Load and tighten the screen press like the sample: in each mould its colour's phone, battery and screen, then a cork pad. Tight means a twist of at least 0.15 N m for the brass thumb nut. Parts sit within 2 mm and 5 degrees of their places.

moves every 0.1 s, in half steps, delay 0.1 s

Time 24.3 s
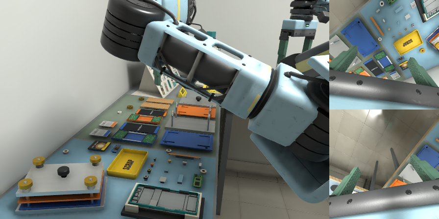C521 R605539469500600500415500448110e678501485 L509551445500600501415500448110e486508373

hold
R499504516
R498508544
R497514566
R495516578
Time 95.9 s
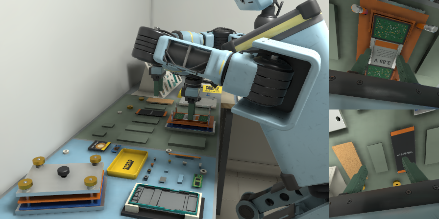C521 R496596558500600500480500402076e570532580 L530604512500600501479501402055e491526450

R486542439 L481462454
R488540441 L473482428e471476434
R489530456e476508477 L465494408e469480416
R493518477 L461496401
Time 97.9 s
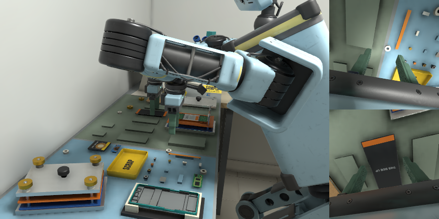C521 R493614543500600500481500402079e562540573 L510596459500600500479500402055e481519392

hold
hold
R498500499500500500479
hold
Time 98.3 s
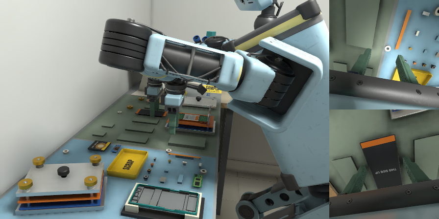C521 R493615543500600500481500402079e561541573 L510596459500600500479500402055e481519392

hold
hold
hold
hold
R502464501 L500484500
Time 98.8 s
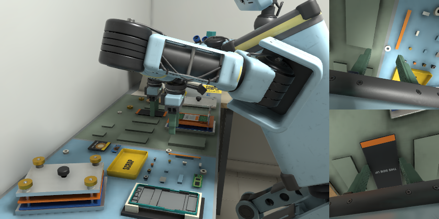C521 R493615543500600500481500402064e561541573 L510596459500600500479500402055e481519392

R502428501 L500472500
R502406501 L500492500
R506408496 L500522500
R517426487 L500522500
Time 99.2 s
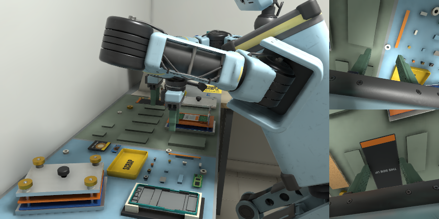C521 R493599543500600500481500402064e563535574 L510594459500600500479500402055e481518391

R533450475 L500508500
R555472461e522472518
R572488448 Le501496503
R580500442499502497500
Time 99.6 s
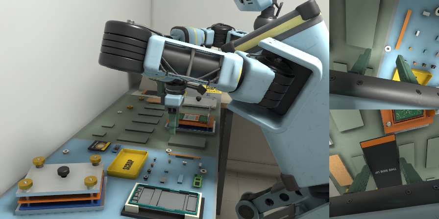C521 R502590536500600500481500402064e566527577 L510596459500600500479500402055e480520392

R581500440
R581502440
R581500440500502500500
R581502440
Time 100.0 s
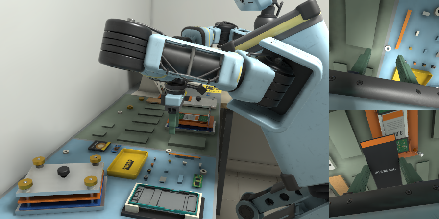C521 R520590523500600500479500402064e571525580 L510596459500600500479500402055e481519392

R578506443e497490495
R564518454
R547534465
R525544481
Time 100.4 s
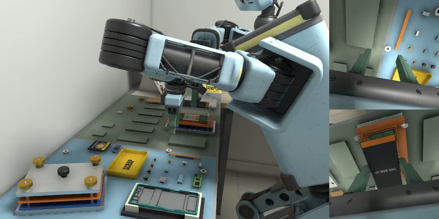C521 R536592512500600500479500402064e571524580 L510596459500600500479500402055e481519392

R509544492500500500500
R503530499
R500514500
hold
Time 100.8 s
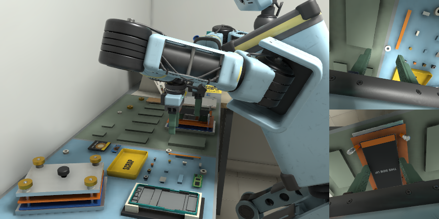C521 R538600510500600500479500402064e569529579 L510595459500600500479500402055e481519392

hold
hold
R489508503
R480516504
R484518503
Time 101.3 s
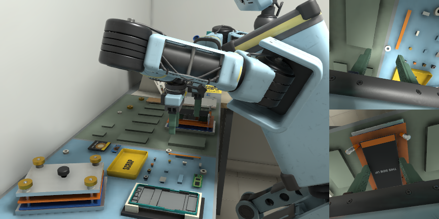C521 R537601510500600500479500402064e568530579 L510595459500600500479500402055e481519392

R491516501
R498514499
R500510500
hold
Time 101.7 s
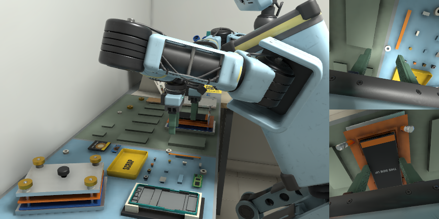C521 R535605511500600500479500402064e567532578 L510596459500600500479500402055e481519392

R500502500
hold
R500500500
R500500500500500500510
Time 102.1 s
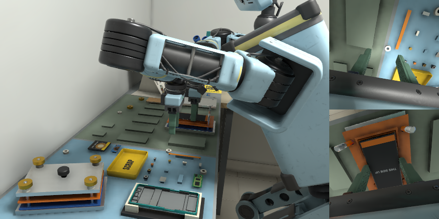C521 R535605511500600500479500402064e567533578 L510596459500600500479500402055e481519392

R500500500500500500509
hold
hold
R500498500
R503492499
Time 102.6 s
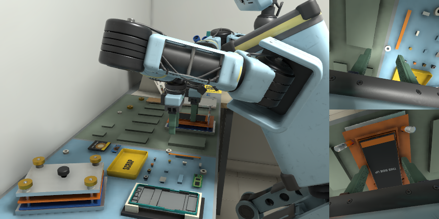C521 R535605511500600500479500402073e567533578 L510596459500600500479500402055e481519392

R506486500
R511488497
R518494497500500500460
R519500500500500500460
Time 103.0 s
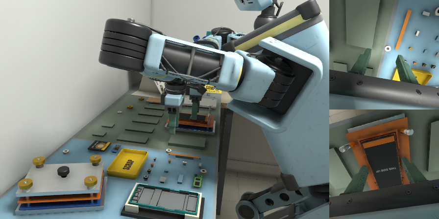C521 R536603510500600500479500402073e568531579 L510596459500600500479500402055e481519392

R518502504500500500460
R517502506500500500460
R516502508e510492508
R513504506
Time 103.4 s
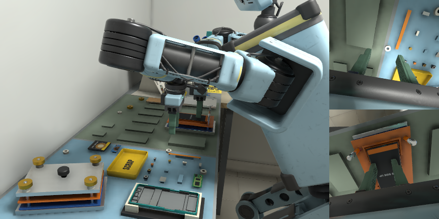C521 R540603511500600500479500402025e570532580 L510596459500600500479500402055e481519392

R511506504
R508508502
R501510503
R499508502
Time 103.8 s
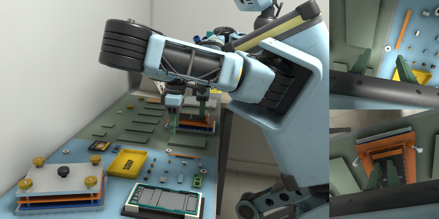C521 R543604512500600500479500402014e571531581 L510595459500600500479500402055e481519392

R499504502
R501502503
hold
R504502501
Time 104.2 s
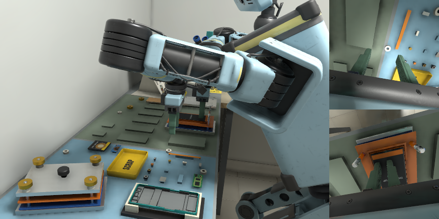C521 R543605512500600500479500402014e571532582 L510596459500600500479500402055e481519392

hold
hold
R500502500
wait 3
R497470503 L500484500
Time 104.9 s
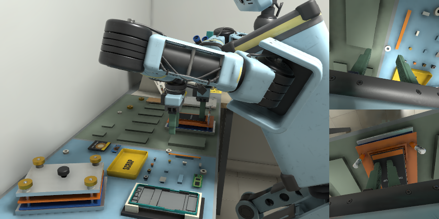C521 R543605512500600500479500402014e571532582 L510596459500600500479500402055e481519392

R495440509500500500540 L500474500
R485440527500500500540 L500494500
R473456550500500500540 L500520500
R460472571500500500540e542484524 L499520502
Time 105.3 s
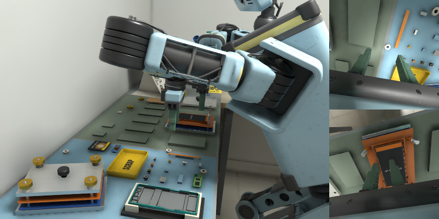C521 R542596515500600500479500402030e575527583 L510593459499600500479500402055e481518391

R454482584500500500532 L499508502
R452486589
R450490589
R451496585
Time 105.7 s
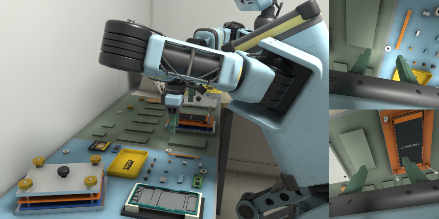C521 R532591532500600500479500402077e584525589 L510596459500600500479500402055e481520392

R454506582e511504506
R454514584
R450518587
R450522589
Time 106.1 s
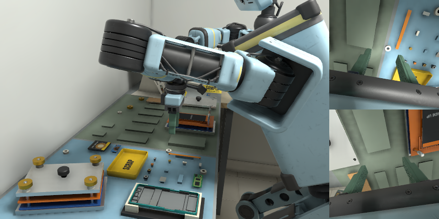C521 R521592551500600500479500402077e587527590 L510595459500600500479500402055e481520392

R450522587500500500500
R450522587
R451520585
R454522577
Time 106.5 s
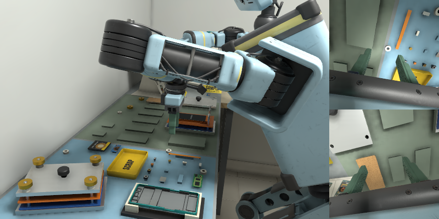C521 R510597571501600499479500402077e584532590 L510595459500600500479500402055e481520392

R462526565e470512484
R474530540
R488532517
R496526505
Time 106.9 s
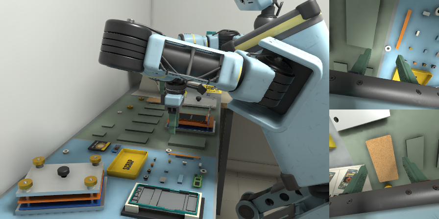C521 R502602585501600500479500402077e578535586 L510595459500600500479500402055e481520392

R497514501
hold
hold
hold
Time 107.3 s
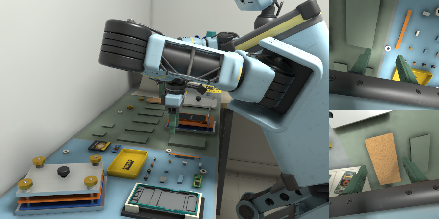C521 R502606586500600500479500402077e577537586 L510595459500600500479500402055e481520392

R500518500
R498534499
R498536499
R500526500
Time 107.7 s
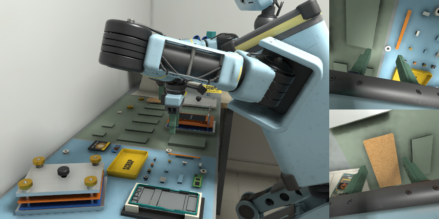C521 R502610586500600500479500402077e577539586 L510595459500600500479500402055e481520392

R502518501
R500510500
R500506500
hold
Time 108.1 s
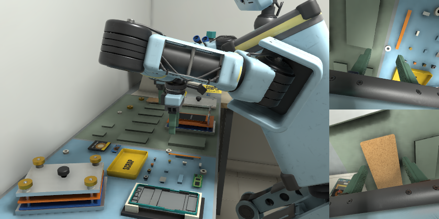C521 R502614586500600500479500402077e576541585 L510595459500600500479500402055e481520392

hold
R500500500500500500480
hold
hold
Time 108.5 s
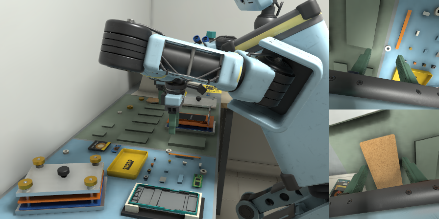C521 R502615586500600500479500402067e576541585 L510595459500600500479500402055e481520392

hold
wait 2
R500462500 L500484500
R501428496 L500474500
R509418480 L501494498
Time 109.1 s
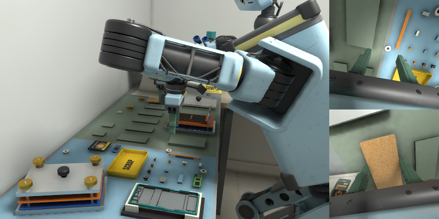C521 R502612586501600500479500402063e577540586 L510594459500600500479500402055e481519391

R522434459 L501520498
R531454437 L500520500
R540470418e522474511
R545478407e518474508 Le501494503
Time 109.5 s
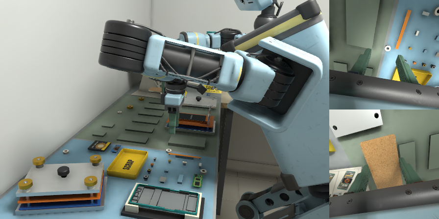C521 R506598577500600500479500402063e581533588 L510595459500600500479500402055e480520391

R546478404
R544476405
R546482406
R546480406
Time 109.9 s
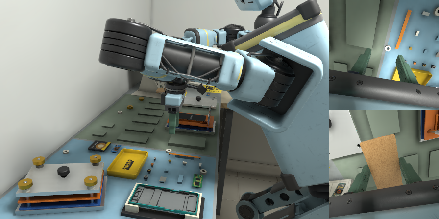C521 R516593556500600500479500402063e585528589 L510595459500600500479500402055e481519392

R546482404e487480489
R546488404
R545496403
R545500403
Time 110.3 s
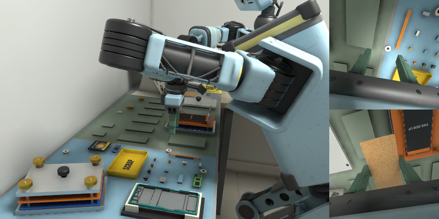C521 R526589536500600500479500402063e582525587 L510595459500600500479500402055e481519392

R546502406
R540512418e456494467
R529526436
R516540463500500500500
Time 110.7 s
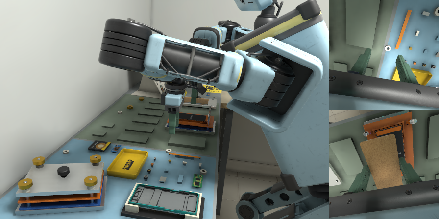C521 R536591514500600500479500402063e571524580 L510595459499600500479500402055e481519392

R509546484
R501532496
R500514500
hold
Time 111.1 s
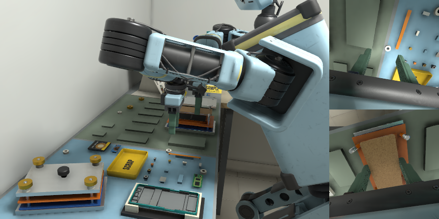C521 R538599510500600500479500402063e569528579 L510595459500600500479500402055e481519392

R500500500
hold
hold
R489508503
R480518504
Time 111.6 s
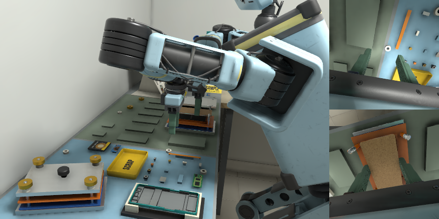C521 R538600510500600500479500402063e569528579 L510595459500600500479500402055e481519392

R484520503
R491516501
R498514499
R500510500
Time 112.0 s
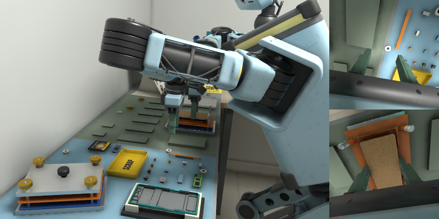C521 R535604511500600500479500402063e568531578 L510595459500600500479500402055e481519392

R500504500
R500500500
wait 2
R500502500500500500510
R500502500500500500508
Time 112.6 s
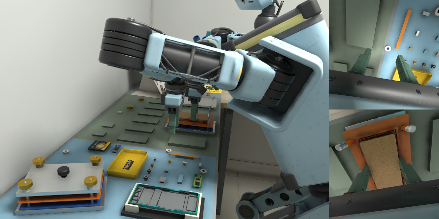C521 R535605511500600499479500402063e568532578 L510595459500600500479500402055e481519392

hold
hold
hold
hold
R502476507 L500484500
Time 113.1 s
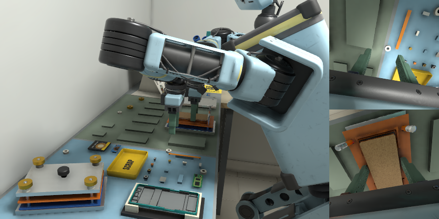C521 R535605511500600499479499402071e568532578 L510595459500600500479500402055e481519392

R505456516500500500471e519468513 L500474500
R508464539e536474525 L500494500
R512482565e557490538 L500520500
R514494585e573498547 L500520500
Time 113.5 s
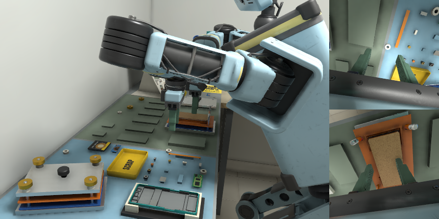C521 R536599515500600500479500402043e572528581 L510593459499600500479500402055e481518391

R519500597e583504548 L500508500
R520500599e587506543
R520502599e586508534
R518502599e585508530
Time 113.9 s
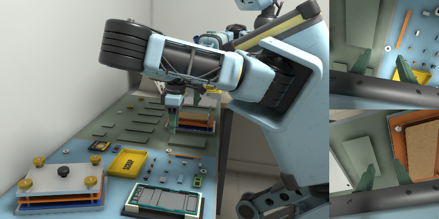C521 R540598535500600499479499402042e590528592 L510595459500600500479500402055e481519392

R518500599e579506522
R518500599e576508519
R518502599e570510512
R518502599e563508508
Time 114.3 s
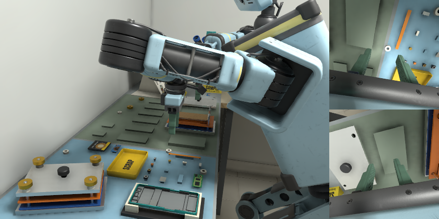C521 R544598560500600499479499402042e612530598 L510595459500600500479500402055e481519392

R517502594e553508505
R515500576e539506502
R510500554
R505500531
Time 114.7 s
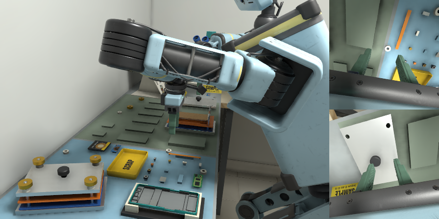C521 R547599577500600500479500402042e620532599 L510595459500600500479500402055e481519392

R502500513
hold
hold
hold
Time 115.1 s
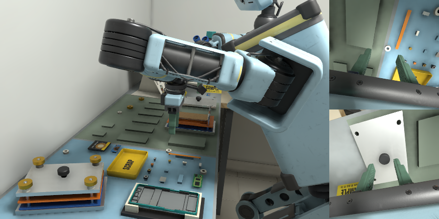C521 R548599581500600500479500402042e622532599 L510595459500600500479500402055e481519392

R498520499
R498540499
R498544499
R498538499
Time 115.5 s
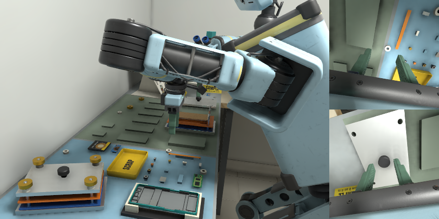C521 R548604581500600500479500402042e621534599 L510596459500600500479500402055e481519392

R500526500
R500516500
hold
hold
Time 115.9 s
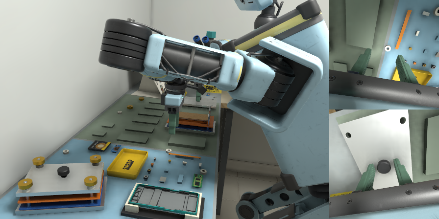C521 R548609581500600500479500402042e620536599 L510595459500600500479500402055e481519392

R500500500500498500460
R500500500500498500460
R500500500500500500460
hold
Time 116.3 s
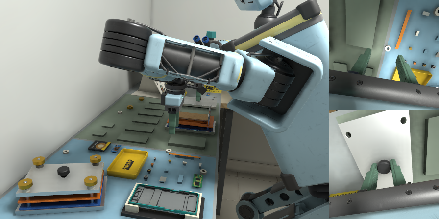C521 R548609581500600500480500402027e620536599 L510595459500600500479500402055e481519392

hold
hold
R500470494 L500484500
R500444481 L500474500
R496440454e492474499 L500494500
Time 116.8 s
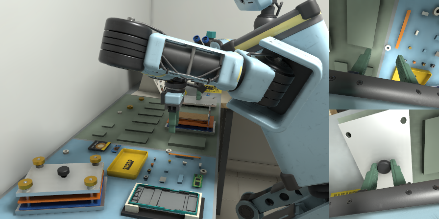C521 R548606580500600500479500402027e621535599 L510593459500600500479500402055e481519391

R495450431e478474497 L501520498501500498500
R491458417e467480498 L500520500
R493464413e460482495 L500508500
R493466411e454478493
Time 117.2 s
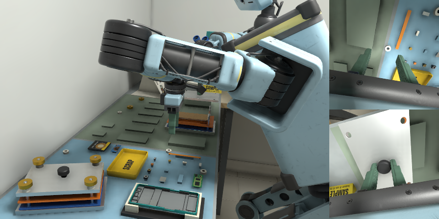C521 R546596565500600500479500402027e616531598 L510595459500600500479500402055e481520391

R494466410e445474488
R494468410e440474484
R494472410e437474481
R493478407e430478477
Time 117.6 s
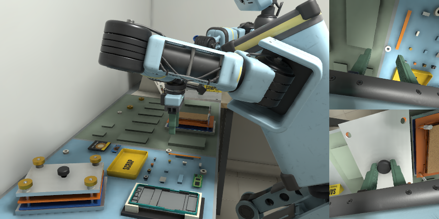C521 R545589545500600500479500402027e604525596 L510595459500600500479500402055e481520391

R492486409e425482471
R495492425e436484471
R496494442e451488476
R497494465e470496484
